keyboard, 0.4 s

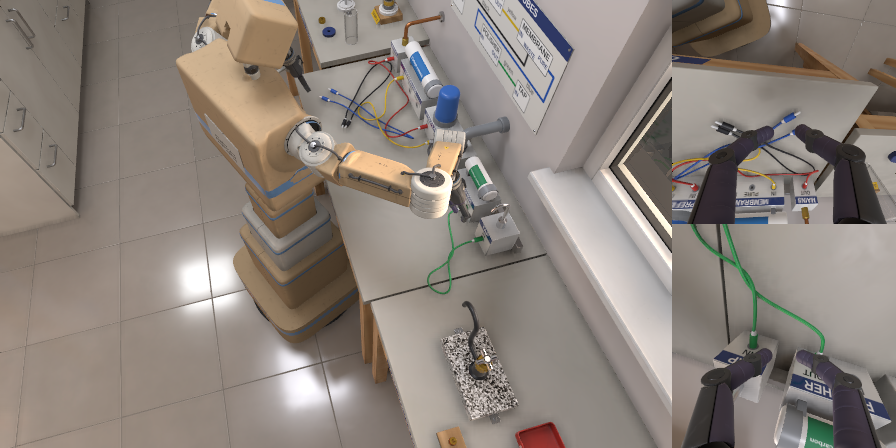R 303 1217 770, 30 95 -10, -40 22 89, 27, tips 0 -22 146, 0 22 146. L -187 1201 1352, 27 95 17, -40 -5 92, 24, tips 0 21 146, 0 -19 146. Base. Camera 1328, -5 85 52, 100 6 0

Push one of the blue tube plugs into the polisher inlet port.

R> a51 r13 w97 i7 q15 l4 x5 thumb 0 -2 1 index 0 4 2 L> w1
